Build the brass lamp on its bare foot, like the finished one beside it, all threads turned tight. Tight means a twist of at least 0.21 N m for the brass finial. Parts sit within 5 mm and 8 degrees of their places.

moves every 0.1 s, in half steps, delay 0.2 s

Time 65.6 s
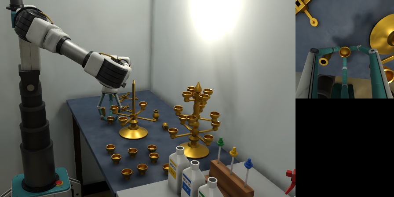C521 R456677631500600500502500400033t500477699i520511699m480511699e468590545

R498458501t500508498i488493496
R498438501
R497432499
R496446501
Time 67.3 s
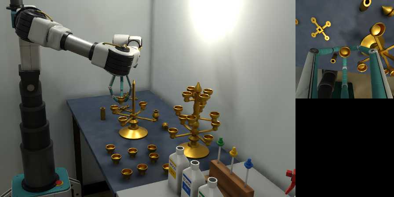C521 R472652641500600500502500400033t500477698i520512699m480511699e474580552

R644438473
R638456441
R621480404
R600500379
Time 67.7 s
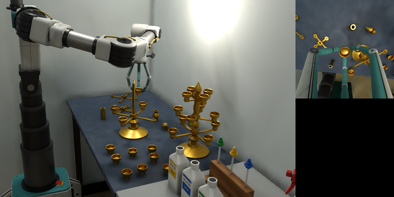C521 R494640641499600500501500400033t500477698i520512699m480511699e477573555

R573520359
R551532347501502497500e453494387
R524538343
R505540346
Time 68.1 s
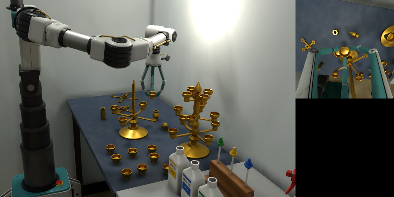C521 R510641623499600500501500400033t500477698i520512699m480511699e473570544

R492538367
R487530396
R489518436
R491508468
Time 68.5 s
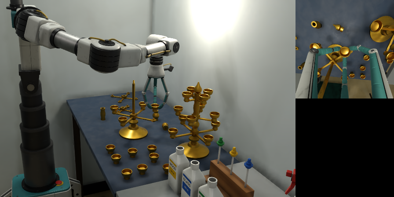C521 R512647599500600501501501400033t500477698i520512699m480511699e464569526

R493502490498500501500i488492496
hold
hold
R498496501
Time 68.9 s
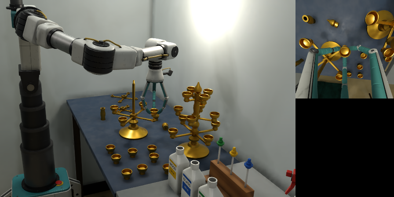C521 R510649593500600500501500400033t500477698i520511699m480511699e460569520

R498498501
R498510501
R497522502
R497530502
R497528502t500506499i491494497m509495497
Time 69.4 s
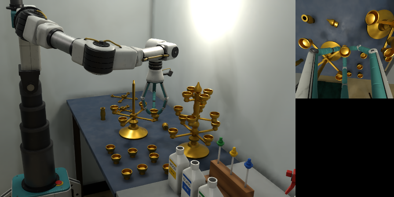C521 R510650593500600500501500400033t500477698i520511699m480511699e460569520

R497520502t500502500i497498499m503498499
Rt500499500i500501500m499500500
Ri501501500m499501500
Rt500498500i501501500m498501500
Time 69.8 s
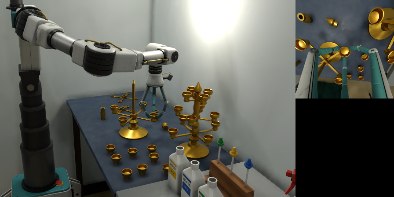C521 R510655593500600500501500400034t500476699i521511699m480511699e460571521

Rt500498500i502501500m498501500
Rt500494500i506503500m494503500
Rt500494500i506503500m494504500
Rt500495501
Ri502501501m498502501
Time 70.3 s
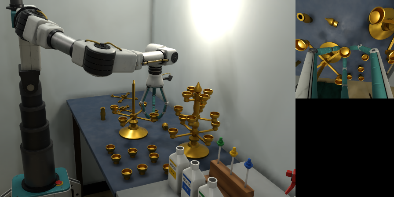C521 R510655593500600500501500400042t500472698i524514699m476513699e460571521

hold
Rt500499500i501501500
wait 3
R498472501t500502500i498499500m501499500
R499446506t500504499i495497499m506496498
R500422533t500502500i499499500m501499500
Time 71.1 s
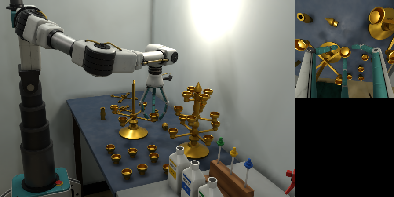C521 R510655593500600500501500400054t500467699i529517699m471517700e460571521

R502418568500502500500
R506432608500508500500i501501501
R508454636500518500500
R507482650500526500500e562506617
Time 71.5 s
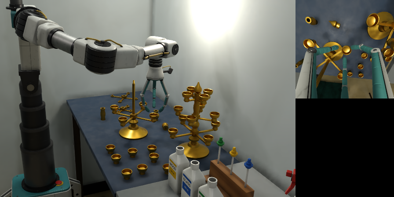C521 R511646597500600500500500400049t500469699i527515699m474515700e462569523

R509504657499532498500
R509532652499534498500
R509554645499534498500
R505582625502530499500
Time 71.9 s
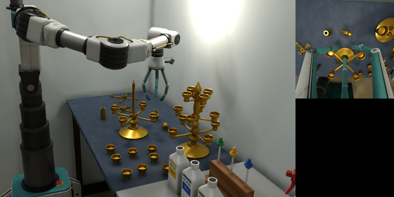C521 R513641619499600500489500401050t500469699i527516700m473516700e472570540

R503602600502526499500
R500602567
R499590539
R498558518
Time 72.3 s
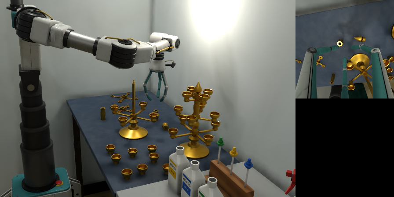C521 R514652640499600500472500404050t500469699i527516700m473516700e477576560

hold
hold
hold
hold
